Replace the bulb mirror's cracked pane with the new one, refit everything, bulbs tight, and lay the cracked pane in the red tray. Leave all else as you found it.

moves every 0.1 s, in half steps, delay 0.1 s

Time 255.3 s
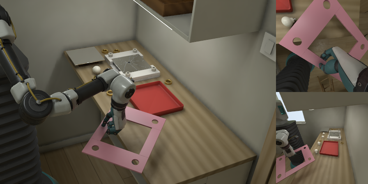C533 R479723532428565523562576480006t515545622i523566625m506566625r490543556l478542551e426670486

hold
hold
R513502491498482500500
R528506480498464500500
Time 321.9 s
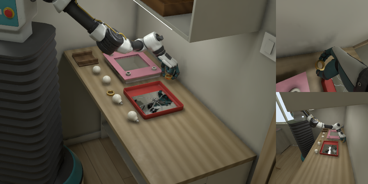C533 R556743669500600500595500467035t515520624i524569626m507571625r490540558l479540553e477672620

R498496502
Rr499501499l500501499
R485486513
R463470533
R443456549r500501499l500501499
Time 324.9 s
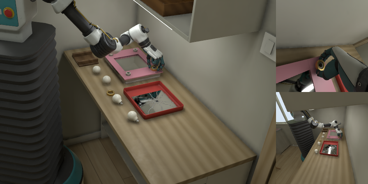C533 R536741686500600500595500467035t515520624i524569626m506571625r490543556l478542551e468681626

Rt500498500i500502500m500502500
Rt500496500i500504500m500504500
Rt500493500i500510500m500509500r500499502l500499501
Rt500493500i500510500m500509500r500497503l500500503
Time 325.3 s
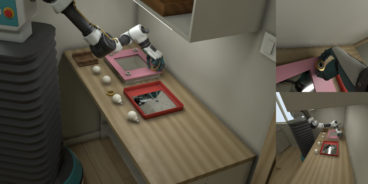C533 R536741686500600500595500467042t515517624i524573625m506575625r490542556l478542551e468681626

Rt500494500i500509500m500508500r500498506l500499504
Rt500496500i500503500r500499504l501497504
Ri500499500l501498505
Rt500501500i499500500m500502500r500500505l501499505
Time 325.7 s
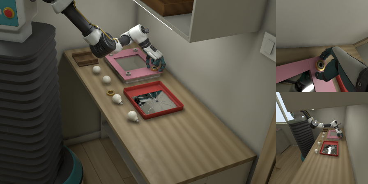C533 R536741686500600500595500467055t515511624i524581625m506582625r490540561l478539556e468681626

Rt500509500i499497500m500497500r500500504l501500503
Rt501516499i499494500m500493499r500501500l500501499
Rt501520497i500492499m500491498r500500497l501500497
R498496498t501514498i500493499m500493499r500500497
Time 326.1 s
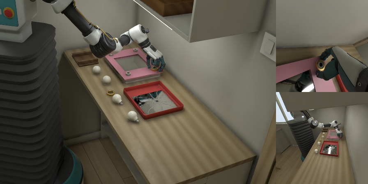C533 R536741686500600500595500467039t516521624i523576625m506576624r490541563l479540557e468681626

R500478498t500508499r500500497l501501498
R498458500498498500500t500502500i500499500m500499501r500500497l500500498
R487444515500490500500t499497501i500502501m500502501l500500498
R465444531500480500500r500501500l500500499
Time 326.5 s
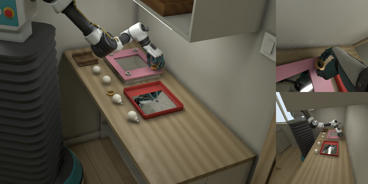C533 R536736687500600500595500470038t515522624i524574625m506575625r490540560l479540555e471679624

R439464553500464500500t500499500i500499500m500500499r500500501l500500501
R417482571500452500500t500497500i500502500m500502500r500500502
R406496582500444500500t500495500i500503500m500503500r500499503l500500502
R406498584500444500500t500494500i500505500m500504501r500499503
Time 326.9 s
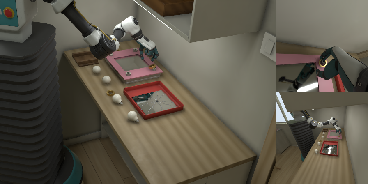C533 R521732699500600500600500498044t515518624i524577625m506577625r490540562l479540556e466683624

R408498584500444500500r500500502l500500502
R406498584500442502500t500497500i500502500m500502500r500500502
R408498582500442502500i500501500r500500502l500500502
R408498582500444500500i500501500m500502500
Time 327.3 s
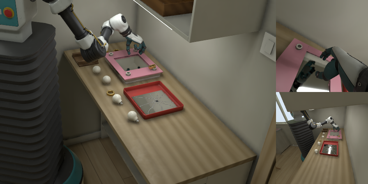C533 R504732715500600499594501535051t515514624i524580625m506580625r490540565l478540558e454691630

R406500582502444500500m500501500
R406500582502444500500t500499500i500501500r500501501l501499501
R408502580500444500500
R408508580500444500500t500499500i500501500m500501500
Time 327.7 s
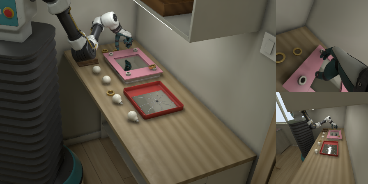C533 R486732731500600499574500567053t515513624i524581625m506581625r490540566l479539559e442696639

R411520576500446502500
R413532574500446502500t500499500i500501500
R415542573500448500500
R422544567502452500500
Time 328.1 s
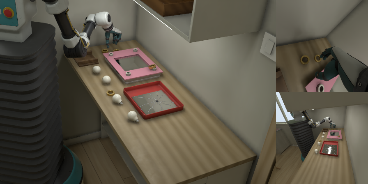C533 R469738745500600499546501589054t515512625i524582625m506582625r490540566l479539560e431697649

R446530545502468500500
hold
R496500500
hold
